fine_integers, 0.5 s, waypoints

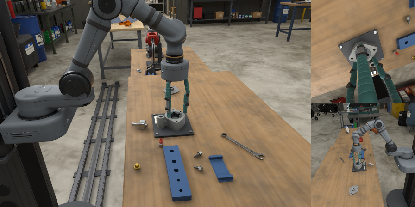R 568 5 72, 1 0 -100, 35 -94 0, 68. Base. Camera 438 -808 525, 6 89 -46, 100 -8 -3
56833,455,7216,30874,5620,90,6781,0,0,0

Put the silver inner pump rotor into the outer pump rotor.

49262,577,8775,27965,11679,776,5781,2,24,0
